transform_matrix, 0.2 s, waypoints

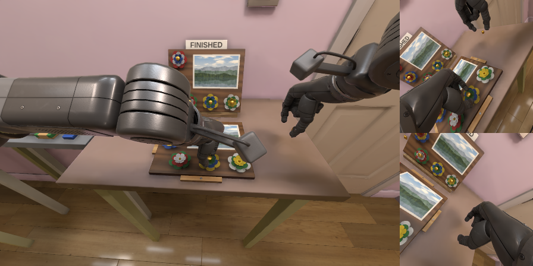R 522 -201 938, 0 0 -100, 100 3 0, 23, tips 15 21 125, 15 73 126, 7 44 74, -10 40 66, -22 39 59. L 454 -4 889, 0 -1 -100, -89 46 -1, 11, tips 15 -28 124, 15 -66 126, 7 -43 75, -10 -40 66, -22 -39 60. Base. Head 3 26. Camera 239 4 1170, 73 5 -68, 5 -100 -2
right matrix: -0.025 1.000 0.001 0.522 1.000 0.025 0.000 -0.201 0.000 0.001 -1.000 0.938; gripper: 0.023; thumb: 0.015 0.021 0.125; index: 0.015 0.073 0.126; middle: 0.007 0.044 0.074; ring: -0.010 0.040 0.066; little: -0.022 0.039 0.059
left matrix: -0.455 -0.890 0.003 0.454 -0.890 0.455 -0.007 -0.004 0.005 -0.006 -1.000 0.889; gripper: 0.011; thumb: 0.015 -0.028 0.124; index: 0.015 -0.066 0.126; middle: 0.007 -0.043 0.075; ring: -0.010 -0.040 0.066; little: -0.022 -0.039 0.060
base: 0.000 0.000 0.000
head: 0.051 0.449

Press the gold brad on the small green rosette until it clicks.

right gripper: 0.022; middle: 0.007 0.043 0.073; ring: -0.010 0.040 0.065
left matrix: -0.442 -0.897 0.003 0.454 -0.897 0.442 -0.003 -0.004 0.002 -0.004 -1.000 0.889; gripper: 0.018; thumb: 0.015 -0.023 0.124; index: 0.016 -0.070 0.125; middle: 0.006 -0.043 0.075; ring: -0.010 -0.040 0.065; little: -0.021 -0.039 0.058
head: 0.053 0.449
